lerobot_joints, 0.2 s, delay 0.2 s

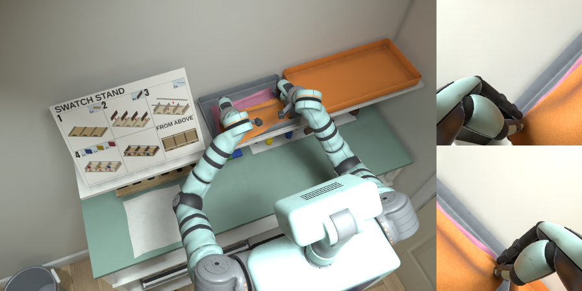R joints 45 19 -8 109 47 -115 61, 567 -180 438, 34 0 -94, 94 0 34, 0, tips 14 28 105, 18 41 105, 4 40 106. L joints 60 13 -31 97 43 -117 85, 568 21 438, 35 1 -94, -94 0 -35, 0, tips 13 -29 104, 18 -40 105, 4 -39 104. Torso joints 393. Base. Camera -153 259 1449, 51 -15 -85, -34 -94 -4
{"right_j1.pos": 45.2, "right_j2.pos": 19.0, "right_j3.pos": -7.5, "right_j4.pos": 108.8, "right_j5.pos": 47.1, "right_j6.pos": -114.8, "right_j7.pos": 61.1, "right_grip.pos": 0, "right_thumb_x.pos": 13.7, "right_thumb_y.pos": 28.2, "right_thumb_z.pos": 104.9, "right_index_x.pos": 17.5, "right_index_y.pos": 41.0, "right_index_z.pos": 105.1, "right_middle_x.pos": 4.0, "right_middle_y.pos": 39.8, "right_middle_z.pos": 105.9, "left_j1.pos": 60.1, "left_j2.pos": 13.1, "left_j3.pos": -31.3, "left_j4.pos": 96.5, "left_j5.pos": 43.3, "left_j6.pos": -116.6, "left_j7.pos": 85.4, "left_grip.pos": 0, "left_thumb_x.pos": 12.9, "left_thumb_y.pos": -29.3, "left_thumb_z.pos": 104.5, "left_index_x.pos": 18.5, "left_index_y.pos": -39.5, "left_index_z.pos": 104.7, "left_middle_x.pos": 4.3, "left_middle_y.pos": -38.5, "left_middle_z.pos": 104.2, "t1.pos": 392.9, "forward.pos": 0.0, "left.pos": 0.0, "turn_left.pos": 0.0}

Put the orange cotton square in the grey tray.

{"right_j1.pos": 48.2, "right_j2.pos": 19.6, "right_j3.pos": -8.2, "right_j4.pos": 100.6, "right_j5.pos": 46.1, "right_j6.pos": -110.0, "right_j7.pos": 58.4, "right_grip.pos": 0, "right_thumb_x.pos": 14.0, "right_thumb_y.pos": 42.6, "right_thumb_z.pos": 100.1, "right_index_x.pos": 16.7, "right_index_y.pos": 33.6, "right_index_z.pos": 102.3, "right_middle_x.pos": 4.2, "right_middle_y.pos": 34.4, "right_middle_z.pos": 103.0, "left_j1.pos": 63.0, "left_j2.pos": 13.3, "left_j3.pos": -31.5, "left_j4.pos": 88.1, "left_j5.pos": 43.1, "left_j6.pos": -110.1, "left_j7.pos": 81.9, "left_grip.pos": 0, "left_thumb_x.pos": 14.1, "left_thumb_y.pos": -41.0, "left_thumb_z.pos": 100.7, "left_index_x.pos": 16.9, "left_index_y.pos": -32.3, "left_index_z.pos": 101.9, "left_middle_x.pos": 3.4, "left_middle_y.pos": -37.1, "left_middle_z.pos": 103.3, "t1.pos": 392.9, "forward.pos": 0.0, "left.pos": -0.1, "turn_left.pos": 0.0}
